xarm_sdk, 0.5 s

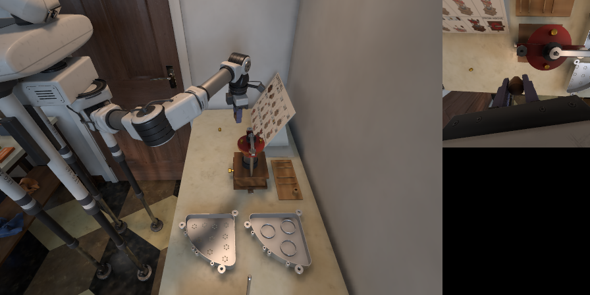R 751 73 282, -2 5 -100, 24 -97 -5, 26. Base. Camera 720 -667 786, -4 74 -67, 100 1 -5
arm.set_servo_cartesian([751.4, 72.9, 281.6, -177.0, 0.6, 14.0])
arm.set_gripper_position(204)
base.move(0.0, 0.0, 0.0)

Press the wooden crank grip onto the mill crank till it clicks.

arm.set_servo_cartesian([783.2, -44.7, 305.4, -176.2, 0.5, 3.9])
arm.set_gripper_position(1)
base.move(0.2, -0.1, 0.0)
